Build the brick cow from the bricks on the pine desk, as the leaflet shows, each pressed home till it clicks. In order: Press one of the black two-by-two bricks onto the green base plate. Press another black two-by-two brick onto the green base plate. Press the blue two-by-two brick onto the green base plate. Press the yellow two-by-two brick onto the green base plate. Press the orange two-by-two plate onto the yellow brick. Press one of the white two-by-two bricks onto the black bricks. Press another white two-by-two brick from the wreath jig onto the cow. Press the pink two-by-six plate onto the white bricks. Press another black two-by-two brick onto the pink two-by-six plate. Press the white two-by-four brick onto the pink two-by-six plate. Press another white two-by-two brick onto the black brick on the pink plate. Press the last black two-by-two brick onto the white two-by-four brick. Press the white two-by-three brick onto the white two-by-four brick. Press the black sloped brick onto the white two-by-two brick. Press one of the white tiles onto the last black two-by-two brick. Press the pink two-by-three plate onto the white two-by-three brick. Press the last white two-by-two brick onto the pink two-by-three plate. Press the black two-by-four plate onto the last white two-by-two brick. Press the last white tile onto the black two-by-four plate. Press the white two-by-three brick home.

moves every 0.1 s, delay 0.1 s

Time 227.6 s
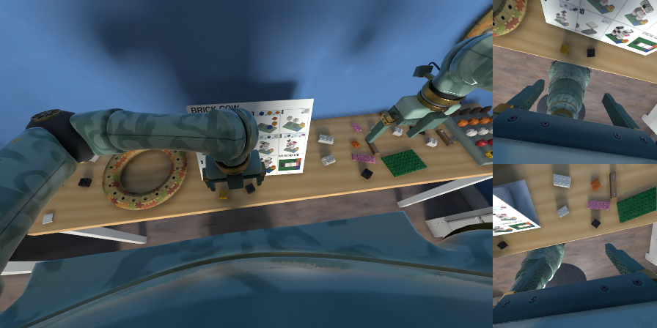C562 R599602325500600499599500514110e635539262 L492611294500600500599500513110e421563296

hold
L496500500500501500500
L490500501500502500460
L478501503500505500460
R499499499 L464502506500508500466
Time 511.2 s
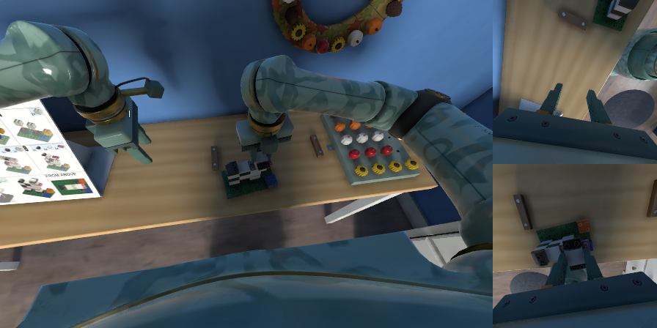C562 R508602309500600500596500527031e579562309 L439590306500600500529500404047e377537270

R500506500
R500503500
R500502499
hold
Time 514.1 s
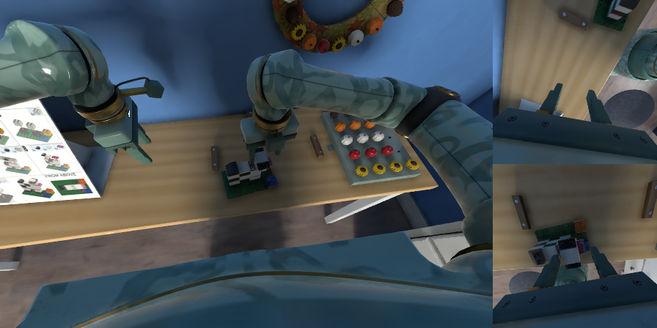C562 R510599309500600500596500528059e581560309 L439590306500600500529500404047e377536270

hold
hold
hold
R501493497500500500511
R501485494
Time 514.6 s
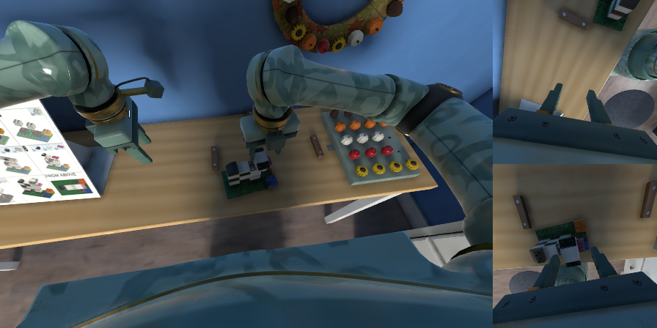C562 R510599309500600500596500528059e581560309 L439590306500600500529500404047e377537270

R501472488
R502461482e499464510
R503452479e498455509
R503448477499501500500e498450507
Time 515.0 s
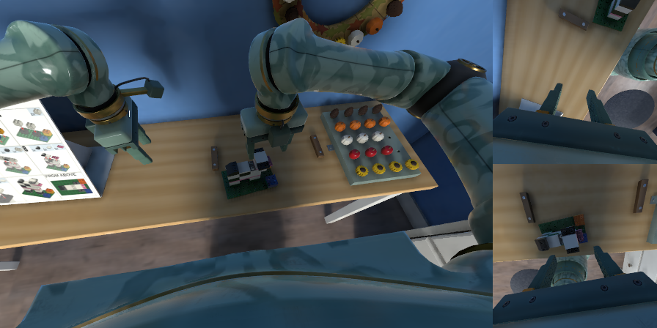C562 R511585303500600501596500528070e581544313 L439590306500600500529500404047e377536270

R503452479e498451503
R502462482e500455499
R501474488e499466497
R501484492
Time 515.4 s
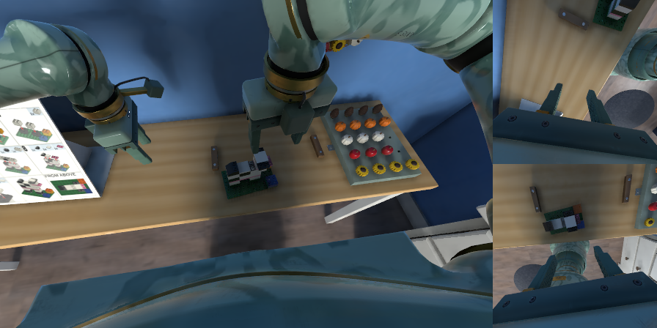C562 R512566296500600500596500527070e581525313 L439590306500600500529500404047e378536270

R501493496
hold
hold
hold
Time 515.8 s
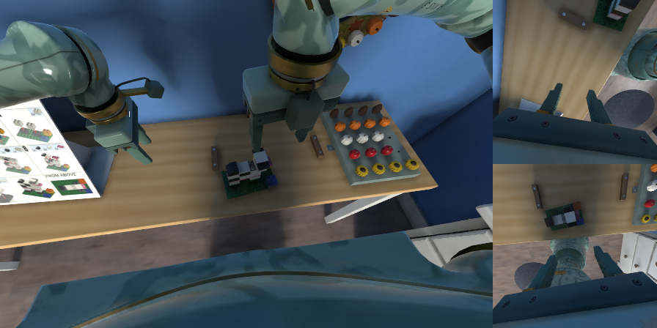C562 R512564294500600500596500527070e581523313 L439590306500600500529500404047e377537270

hold
hold
hold
hold
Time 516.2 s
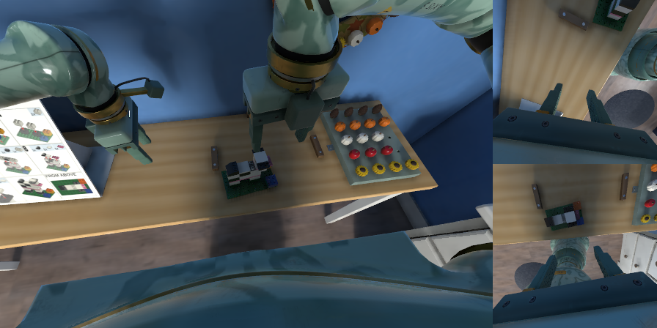C562 R512564294500600500596500527070e581523313 L439590306500600500529500404047e377537270

hold
hold
hold
hold
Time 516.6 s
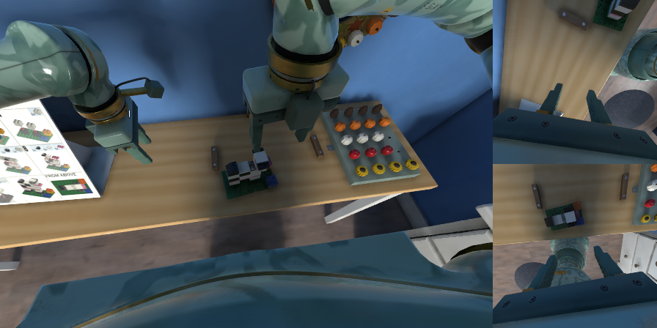C562 R512564294500600500596500527070e581523313 L439590306500600500529500404047e378537270

done
